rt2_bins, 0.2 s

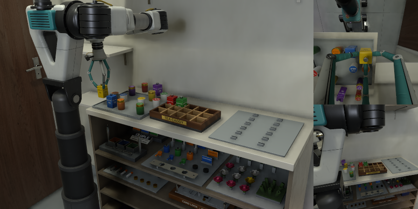R 392 168 121, 0 0 -100, 53 85 0, 43, tips 0 -29 199, 24 15 199, -22 13 198. Base. Camera -754 -974 604, 77 53 -36, 55 -83 -4

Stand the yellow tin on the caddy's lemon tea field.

0 129 120 147 128 128 128 214 128 128 128 128 128 128 128 128 128 128 128 128
